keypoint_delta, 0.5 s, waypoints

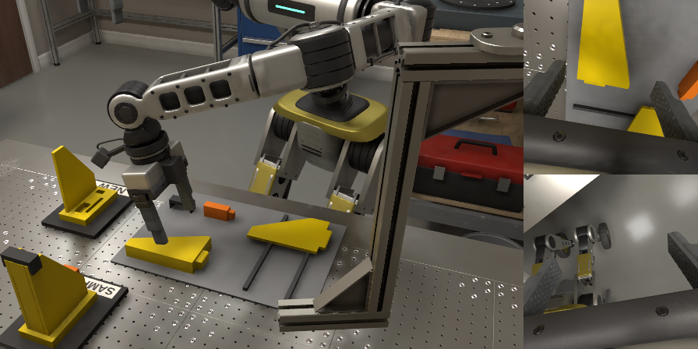R -332 303 1102, 0 100 0, -75 0 66, 110. L -146 543 717, 23 97 -9, 35 0 94, 88. Base. Camera 1422, 0 53 84, 100 0 0

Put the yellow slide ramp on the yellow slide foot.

R500500500 L506522495521494491520493492 B500500500
